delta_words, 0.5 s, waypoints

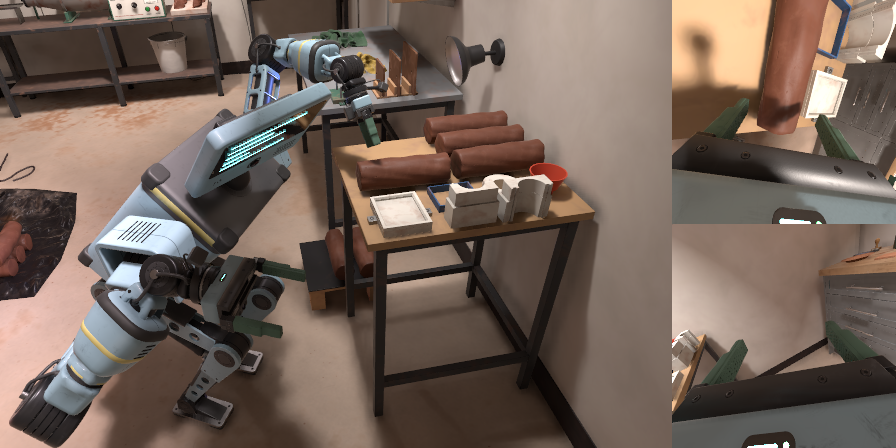R -101 558 558, 97 8 -24, -25 4 -97, 110. L 76 627 1235, 31 84 -44, 12 -50 -86, 94. Base. Camera 1507, -2 59 81, 100 4 0

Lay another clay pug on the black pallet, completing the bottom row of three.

R right 1 down 1 tipaway 0 L right 74 down 56 near 21 ccw 1 B500500500
